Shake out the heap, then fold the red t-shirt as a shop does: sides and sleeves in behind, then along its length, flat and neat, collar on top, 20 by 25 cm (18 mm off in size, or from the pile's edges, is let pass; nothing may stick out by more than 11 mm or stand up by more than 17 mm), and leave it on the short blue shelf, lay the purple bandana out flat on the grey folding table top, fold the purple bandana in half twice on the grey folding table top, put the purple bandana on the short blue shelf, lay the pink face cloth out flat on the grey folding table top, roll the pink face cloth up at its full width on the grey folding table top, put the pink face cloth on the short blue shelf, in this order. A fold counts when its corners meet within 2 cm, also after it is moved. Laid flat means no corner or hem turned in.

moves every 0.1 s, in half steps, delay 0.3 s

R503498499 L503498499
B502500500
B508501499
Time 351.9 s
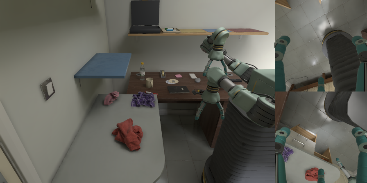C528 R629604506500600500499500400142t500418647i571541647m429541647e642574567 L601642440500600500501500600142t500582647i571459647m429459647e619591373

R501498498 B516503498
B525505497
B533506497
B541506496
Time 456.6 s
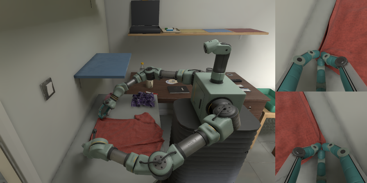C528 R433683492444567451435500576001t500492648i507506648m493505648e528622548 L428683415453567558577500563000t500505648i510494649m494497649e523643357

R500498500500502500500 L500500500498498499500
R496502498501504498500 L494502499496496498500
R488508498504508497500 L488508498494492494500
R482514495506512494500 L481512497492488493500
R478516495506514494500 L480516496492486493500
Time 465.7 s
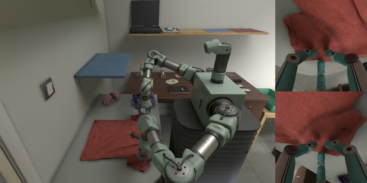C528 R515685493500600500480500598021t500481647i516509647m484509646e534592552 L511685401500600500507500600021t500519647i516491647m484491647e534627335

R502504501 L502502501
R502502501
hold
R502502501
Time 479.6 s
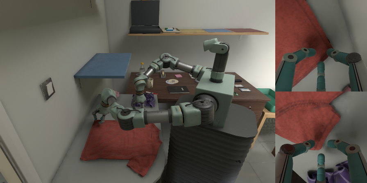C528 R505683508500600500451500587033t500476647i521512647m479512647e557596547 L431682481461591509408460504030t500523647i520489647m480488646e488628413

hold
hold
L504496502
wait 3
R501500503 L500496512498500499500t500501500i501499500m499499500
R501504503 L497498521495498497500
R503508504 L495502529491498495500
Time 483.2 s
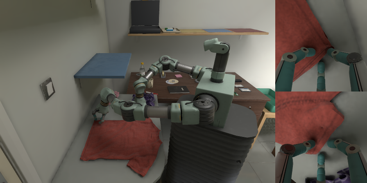C528 R505689509500600500451501587033t500476646i521512647m479512647e556601547 L429688488464593502407464506032t500524647i521489646m479488646e491628429

R503502499t500504500i495497500m505497500 L504500497t500494500i496502500
R504502497t500505500i495497500 L503502495i496502500m504502500
R504502497t500505500i495497500m505497500 Lt500495500i496501500m504502500
R504502497t500499500i495497500m505497500 L503500495t500495500i496501500m504502500
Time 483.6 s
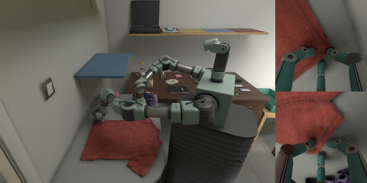C528 R505689508500600499451501587030t500477647i520511647m480511647e556601547 L429688488464593502407464506029t500522647i520489646m480489647e491627429

R504502497i495497500m505497500 L505500496t500495500i496501501m504502500
R504502497t500498500i495497500m505497500 L505502496t500495500i496502501m504503500
R505502496i495497500m505497500 L505502496t500495500i496502500m504503500
R507502495i494497499m505497499 L503502495t500495500i495502500m505503500
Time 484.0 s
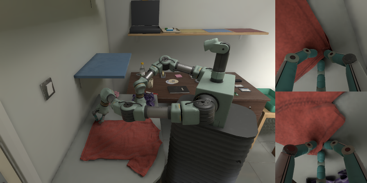C528 R505689508500600499451501587019t500480646i514508647m486508647e556601547 L429689488464593502407464506018t500515647i516491646m485491647e491628429

R507502495i494496499m505497499 L504502493t500495500i495502500m505503500
R507502495i495496500m505497500 Lt500494499i495502500m505503499
R507502495i495497500 L504500493t500494499i495502500m506503499
Ri495497500m505497500 L504502493t500494500i495502500m506503500
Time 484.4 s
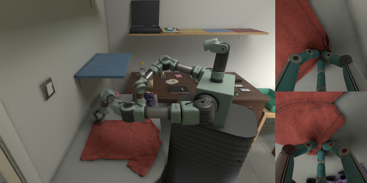C528 R505689507500600500452500587012t500480646i509506647m491505647e556600546 L429689487464593502407464506009t500510647i513494646m488494647e490628427

R507504495i494496499m506497499 Lt500494499i499500499m506502499
Rt500505498i491494494m509495494 Lt500499499m507503499
R506504497t500516494i479487485m521489485 L504502497t500492496i492504496m509504495
Rt500523488i470482473m530484474 Lt500483490i481511489m520510486
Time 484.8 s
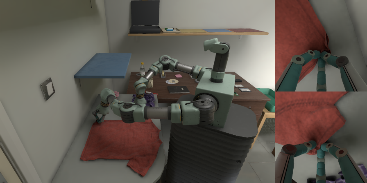C528 R505689507500600500452500587008t500479646i506504648m494503648e556600546 L430689486464593503407464506001t500506648i509495648m492497648e490628426

Rt500520489i469484472m532486473 Lt500474484i471516479m529515476
Lt500472481i469517475m531517472
hold
hold
R504492493499498502500 L503496495
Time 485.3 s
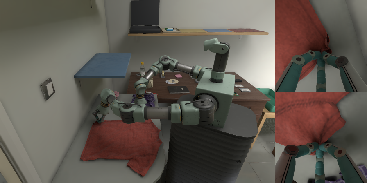C528 R506689507500600500452500587000t500485644i504501647m495499647e556600546 L430689486464593503407464506000t500505648i507496646m495497648e490628426

R505484491500498504500 L502490492502502501500
R504474489498500508500 L503486490
R502470488496500507500 L502484492503502504500
R502470488496500507500 L502482492
R502470488496500507500 L502482492503500504500
R503472490 L502480492
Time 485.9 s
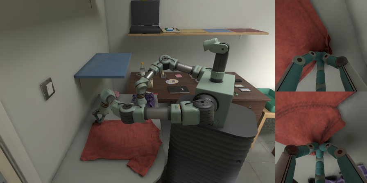C528 R506688506499600500451500587000t500485644i504500647m495499647e556599546 L430688486464593503407464506000t500505648i506496646m496496647e490628424

R503472490497500505500 L502482492
R504472489497500505500 L502482492501500503500
R504472489496500507500 L504484493503502504500
R502478492 L505486496
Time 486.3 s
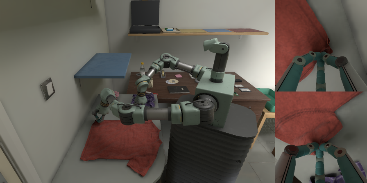C528 R506684504494600498451499587000t500485644i504500647m495499647e558596548 L430686484463593504407463506000t500505648i505497645m495496647e489627421

R502488496
L503494499500500500500
hold
hold
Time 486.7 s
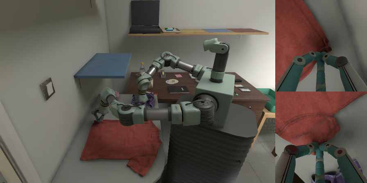C528 R505679501491599496451499587000t500485644i504500647m495499647e559593548 L430684483461592506408461506000t500505648i505497645m495496647e489626418

hold
hold
hold
hold
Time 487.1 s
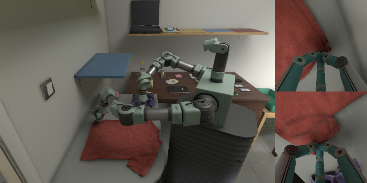C528 R505679501491599496451499587000t500485644i504500647m495499647e559593548 L430683483461592506408461506000t500505648i505497645m495496647e489625418

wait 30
R503490495497504501500 L503494499
R503480486496508500500 L502492496
R503468474493516501500 L502490492
R502460462491520500500 L503488490
R503456456488526500500 L504488489
R503456454488526500500 L504486489
R502460451487528500500 L503488486
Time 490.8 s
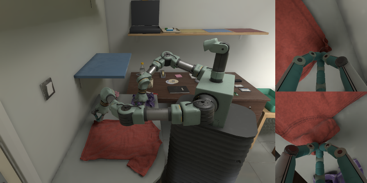C528 R505677499491599494455501589000t500485644i504500647m495499647e559592548 L429683482461592506408461506000t500505648i505497645m495496647e489625418

R501466448487528500500 L503488486500498500500
R500474445487530500500 L501492485
R501482444487530500500 L501492485
R502490442486530497500 L501494485
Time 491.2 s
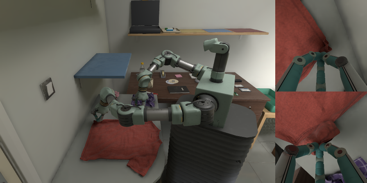C528 R505670492489599489469507595000t500485644i504500647m495499647e559590546 L429681480461592506408461506000t500505648i505497645m495496647e488624416

R501496439487528495500 L502494483498500499500
R501498439488528493500 L503496481
R501500439489526492500 L502498480497500496500t500481487i480512484m524514481
R502500437489526492500 L502498480t500486490i485509489m518511486
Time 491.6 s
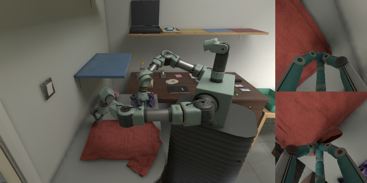C528 R505667482488598484485515598000t500485644i504500647m495499647e557590543 L429680478461592506408461505000t500505648i505497645m495496647e488624413

R500502436489524492500 L501498482497500496500t500490493i490505493m513508490
R500502438489526492500 L502498483496500498500t500494496i494502497m508505495
R500504438489526492500 L502498483496498498500t500497498i498500499m505502497
R500504438489526492500 L502498480496498498500i498500499m505502497
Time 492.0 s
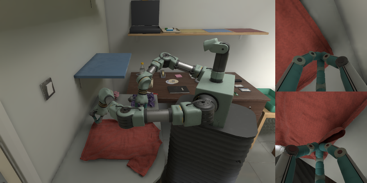C528 R504667471489597479502522598000t500486644i504500647m495498647e553593538 L429681474463593505407463506000t500505647i506497646m495496647e488623411

R501506439489524492500 L502498480m505502497
R500512441489522492500 L502500480497500496500
R499518443489522492500 L502502483497500496500
R500526445490520492500 L502506483497500496500
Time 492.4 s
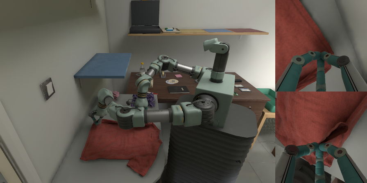C528 R504667462491596475516527595000t500486644i504500647m495498647e550596532 L429681472464593503407464506000t500507647i507496646m494495647e488623410

R498530449491520491500 L501506485497500496500
R499534452491518491500 L502508483
R500538454491518491500 L501508485497500496500
R501542457492518493500i469485473 L501510485
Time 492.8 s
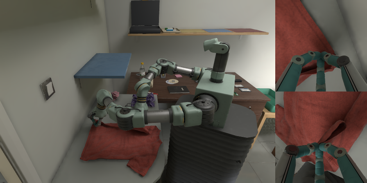C528 R503670452492595470530531590000t500486644i504500647m495498646e547600526 L429681468466594502406466506000t500507647i507496646m494495647e488623408

R502542458492518493500 L502508488497500496500
R500536466494516494500 L503508490
R501528473494512494500 L502504492
R501516485 L503502495
